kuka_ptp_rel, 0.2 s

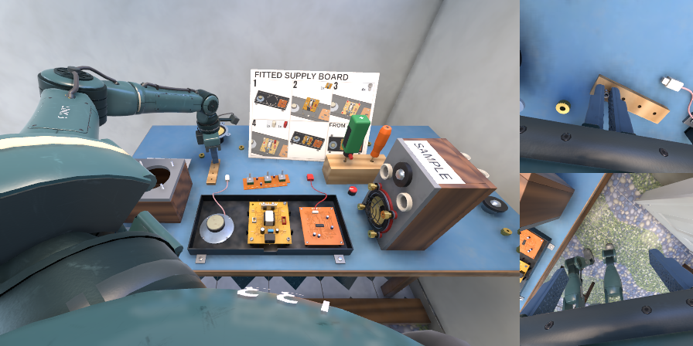R joints 117 45 -96 105 -68 97 -119, 420 -181 308, 0 0 -100, 0 -100 0, 110. L joints 87 72 -111 73 96 -67 -36, 434 541 29, -1 0 -100, -58 -81 1, 8. Torso joints 393. Base. Head 40 45. Camera 92 52 524, 55 45 -70, 64 -77 0

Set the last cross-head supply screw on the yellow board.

R: PTP_REL {A1 0.02, A2 0.10, A3 0.01, A4 0.11, A5 0.00, A6 -0.01, A7 0.01}
L: PTP_REL {A1 1.74, A2 1.12, A3 0.73, A4 1.99, A5 -1.00, A6 -2.21, A7 1.08}
L: GRIP(0.0)
